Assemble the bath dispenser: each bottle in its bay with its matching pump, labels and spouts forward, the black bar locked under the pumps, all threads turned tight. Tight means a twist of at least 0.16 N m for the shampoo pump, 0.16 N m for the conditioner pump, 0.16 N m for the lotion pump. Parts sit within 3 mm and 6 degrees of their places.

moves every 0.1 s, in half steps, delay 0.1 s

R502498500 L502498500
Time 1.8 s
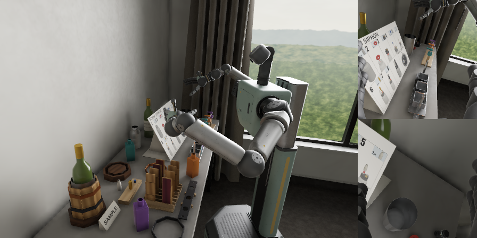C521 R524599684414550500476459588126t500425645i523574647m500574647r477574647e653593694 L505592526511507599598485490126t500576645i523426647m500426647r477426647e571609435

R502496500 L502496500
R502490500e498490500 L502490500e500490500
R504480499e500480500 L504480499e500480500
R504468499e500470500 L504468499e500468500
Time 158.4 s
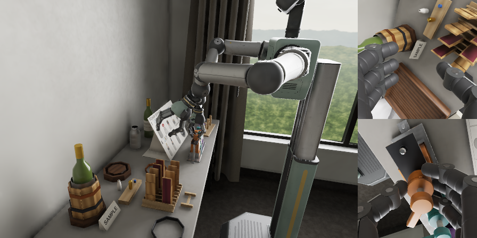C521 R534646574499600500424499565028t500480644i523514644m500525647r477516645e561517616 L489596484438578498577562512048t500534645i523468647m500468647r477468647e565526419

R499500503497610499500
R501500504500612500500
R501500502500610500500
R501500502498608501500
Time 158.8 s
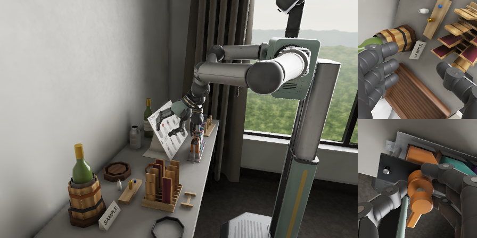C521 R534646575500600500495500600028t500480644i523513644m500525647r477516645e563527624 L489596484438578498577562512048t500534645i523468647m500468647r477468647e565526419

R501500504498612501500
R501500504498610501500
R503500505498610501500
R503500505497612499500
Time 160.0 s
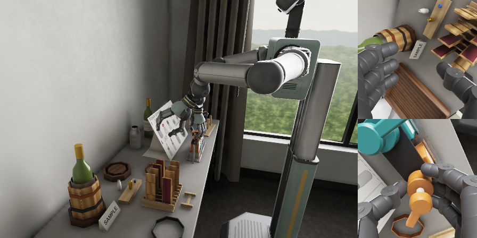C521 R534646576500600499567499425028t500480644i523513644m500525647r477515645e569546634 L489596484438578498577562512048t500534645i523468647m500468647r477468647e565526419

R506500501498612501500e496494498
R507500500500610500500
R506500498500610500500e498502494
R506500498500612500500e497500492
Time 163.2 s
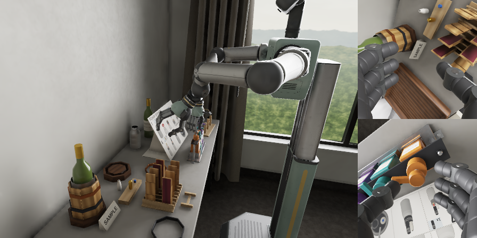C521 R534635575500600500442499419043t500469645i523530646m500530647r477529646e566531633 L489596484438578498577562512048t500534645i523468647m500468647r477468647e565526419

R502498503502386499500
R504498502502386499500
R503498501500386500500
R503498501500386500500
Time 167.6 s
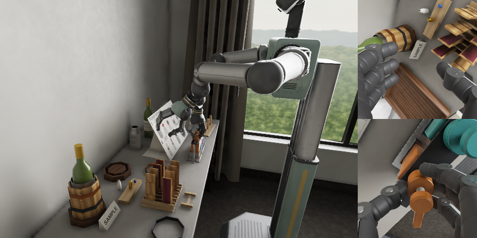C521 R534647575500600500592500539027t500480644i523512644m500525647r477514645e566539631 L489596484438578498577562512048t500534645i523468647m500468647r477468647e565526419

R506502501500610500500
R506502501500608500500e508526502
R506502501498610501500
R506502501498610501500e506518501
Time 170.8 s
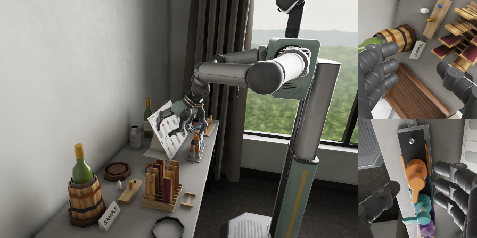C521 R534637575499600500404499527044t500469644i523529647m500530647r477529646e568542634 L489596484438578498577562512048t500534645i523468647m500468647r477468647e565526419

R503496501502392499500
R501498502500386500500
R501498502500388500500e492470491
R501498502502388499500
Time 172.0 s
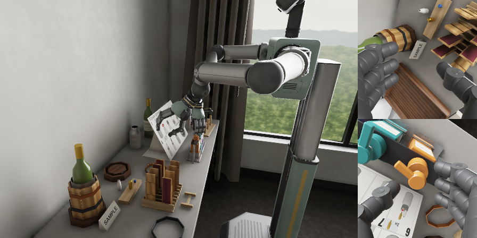C521 R534639575500600500537500407044t500469644i523529647m500530647r477529646e564527630 L489596484438578498577562512048t500534645i523468647m500468647r477468647e565526419

R500544507t500504500i500495500m500496500r500496500
R502526506t500507500i500492500m500492500r500493500
Rt500510500i500489500m500489500r500490500
Rt500511500i500488500m500488500r500489500
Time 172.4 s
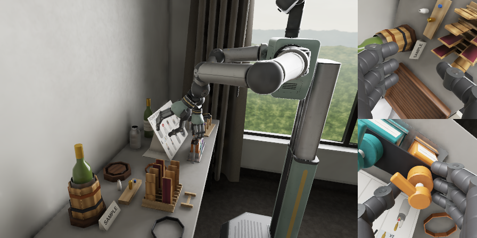C521 R533648576501600500539500408036t500472644i523524647m500526647r477525646e564532628 L489596484438578498577562512048t500534645i523468647m500468647r477468647e565526419

R501498502t500511501i500493500m500502500r500489501
Rt500498500i500494500r500495500
Ri500496500r500495500
Rt500507497i500496498m500488497r500498498
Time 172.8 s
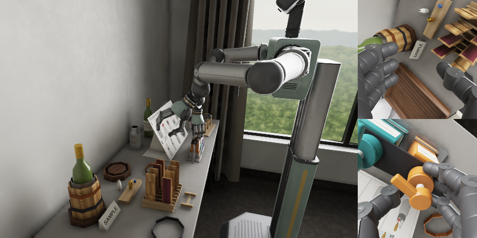C521 R533648576500600500539500408032t500478645i523515647m500527647r477514647e564533628 L489596484438578498577562512048t500534645i523468647m500468647r477468647e565526419

Rt500516494i500493497m500486497r500495497
Rt500515496i500495498m500489498r500497498
R503498501499512503500t500514495m500489497r500497499
R504498502499544503500t500515495i500494498m500486497r500497500
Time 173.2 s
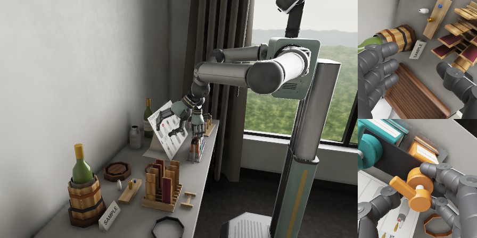C521 R533648576500600500538500407028t500480644i523512646m500526647r477510644e564533628 L489596484438578498577562512048t500534645i523468647m500468647r477468647e565526419

R505500504500574500500m500485496r500497499e506518508
R505500504499588498500m500484496
R506500501498590501500t500515494i500493497
R506500501498588501500t500514495
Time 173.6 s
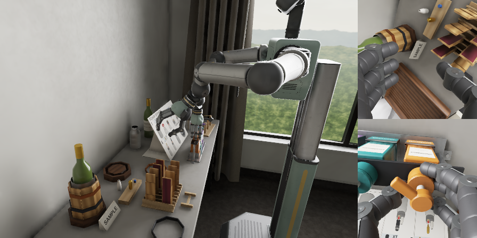C521 R534648576500600500485500401028t500481644i523512646m500526647r477508644e565537630 L489596484438578498577562512048t500534645i523468647m500468647r477468647e565526419

R506500501500586500500t500515494m500483495e508524504
R506500501500576500500t500514495i500494498
R504500499500562500500
R504500499500552500500t500516494i500494498m500482495r500499500
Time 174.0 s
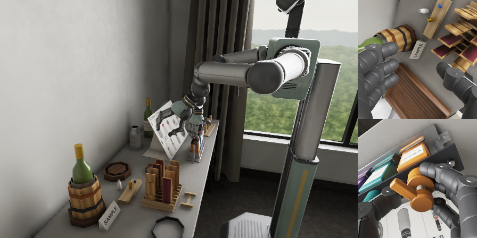C521 R534648576500600500432500427027t500481644i523512646m500526647r477507644e567542632 L489596484438578498577562512048t500534645i523468647m500468647r477468647e565526419

R503500501498544501500t500518492i500493497m500481494r500498499
R503500501498536501500t500521491i500492497m500480494r500497499
R503498501500528500500
Ri500493497
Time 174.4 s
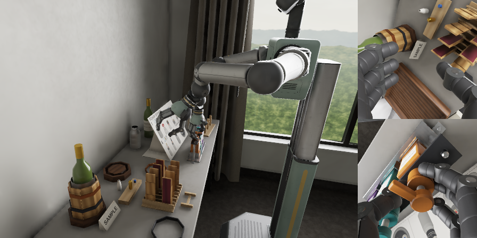C521 R535648576499600499413499450027t500481644i523510645m500526647r477506643e569545633 L489596484438578498577562512048t500534645i523468647m500468647r477468647e565526419

Rm500479493
R501498502500502500500
hold
Rt500514495i500496499m500486497
Rt500503499i500499500m500497500
Rt500499500i500501500m500501500r500501500
hold
Rt500499499i500501499m500501499r500502500
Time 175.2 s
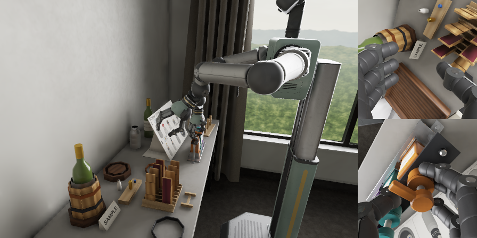C521 R534648576499600499411499453030t500480645i523511646m500527648r477505643e569546633 L489596484438578498577562512048t500534645i523468647m500468647r477468647e565526419

Rt500499500i500502500r500502500
Rt500497500i500505500m500503500r500505501
Rt500492500i500513501m500507500r500514502
Rt500492500i500516500m500506499r500522503
Ri500513501m500503500
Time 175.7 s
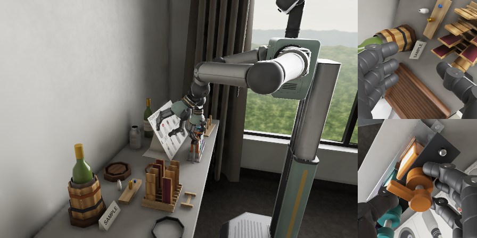C521 R534648576500600500411499454039t500475644i523519646m500532647r477513644e569546633 L489596484438578498577562512048t500534645i523468647m500468647r477468647e565526419

Rt500498501i500506501m500499500r500510502
Rm500497500
Rm500496500
R503492501i500499500m500496500
R503482501t500497500i500502500m500500499r500503500
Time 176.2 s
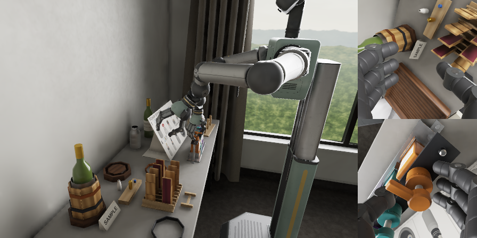C521 R534648576500600500411499454043t500471645i523528647m500532647r477527646e569546633 L489596484438578498577562512048t500534645i523468647m500468647r477468647e565526419

R502464503m500500499e495476503
R503448508501502504500t500498500r500502500e496464512
R504442521501506512500t500495500i500504500m500503500r500504500e502446532
R513448537499510517500t500493500i500507500m500506501r500507500e515448555
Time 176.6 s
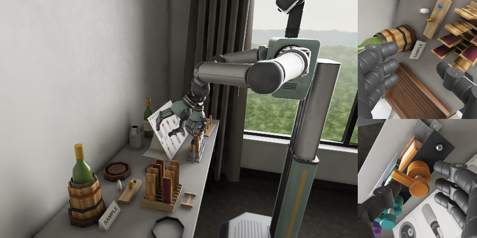C521 R534641576498600500411498454043t500469645i523529647m500530646r477529646e568541635 L489596484438578498577562512048t500534645i523468647m500468647r477468647e565526419

R518454553498512526500t500490500i500510500m500510501r500510500
R523462559498514530500t500488500i500512500m500511500r500512500
R525464567498516530500t500488500i500511500m500511500r500511500
R526464572498518530500
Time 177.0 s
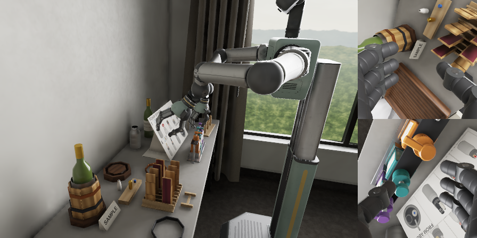C521 R537631586481598500409482462060t500461645i523538647m500539647r477538647e575533650 L489596484438578498577562512048t500534645i523468647m500468647r477468647e565526419

R526462576497520528500
R526460579497520524500
R523464571498516518500
R519470562498514516500
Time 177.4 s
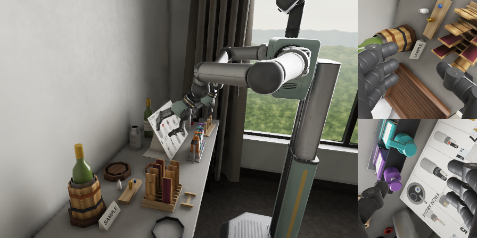C521 R542623602461592502410463476075t500453645i523545647m500546647r477545647e589531667 L489596484438578498577562512048t500534645i523468647m500468647r477468647e566526419

R515480541498510511500
R510488522499506506500
hold
hold
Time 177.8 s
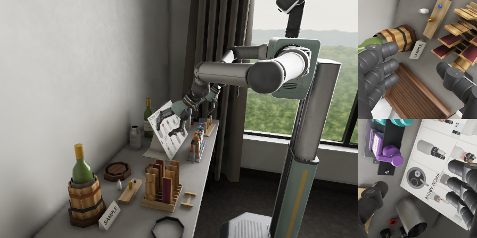C521 R545618611454589504412455484076t500453645i523545647m500546647r477545646e599530675 L489596484438578498577562512048t500534645i523468647m500468647r477468647e565526419

R500498500
hold
hold
hold
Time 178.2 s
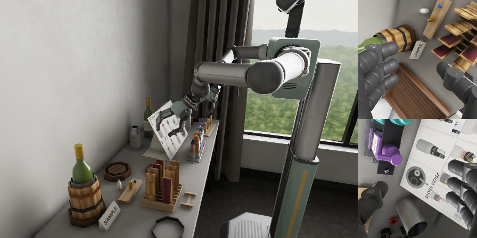C521 R544618611454589504412455484076t500453645i523545647m500546647r477545646e599529675 L489596484438578498577562512048t500534645i523468647m500468647r477468647e565526419

R503500501
hold
hold
hold
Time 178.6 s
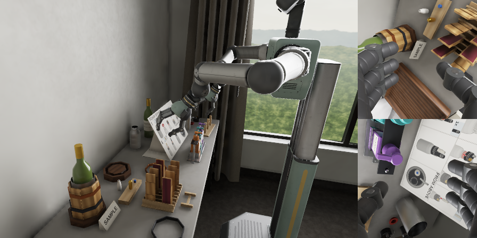C521 R544618612454589504412455484076t500453645i523545647m500546647r477545646e599529675 L489596484438578498577562512048t500534645i523468647m500468647r477468647e565526419

hold
hold
hold
hold
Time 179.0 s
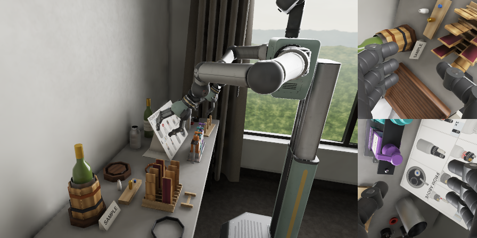C521 R544618612454589504412455484076t500453645i523545647m500546647r477545646e599529675 L489596484438578498577562512048t500534645i523468647m500468647r477468647e565526419

done
